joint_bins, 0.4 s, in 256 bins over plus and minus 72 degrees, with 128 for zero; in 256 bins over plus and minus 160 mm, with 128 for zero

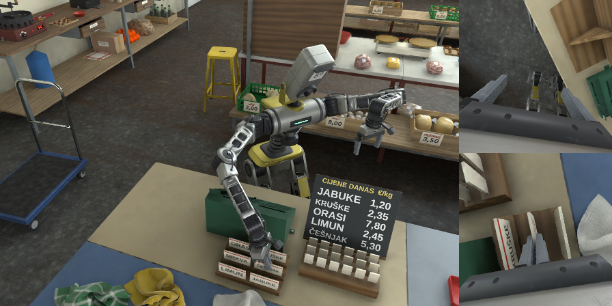R joints 97 55 -122 60 -57 55 -50, 559 -422 69, 25 23 -94, 69 -73 0, 5. L joints 114 51 -86 116 114 -103 68, 358 188 297, 0 0 -100, 0 -100 0, 110. Torso joints 377. Base. Camera 1273 -933 1235, -73 35 -59, 44 90 0

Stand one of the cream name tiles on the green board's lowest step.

131 129 128 129 127 130 129 0 128 128 128 128 128 128 128 255 128 128 128 128
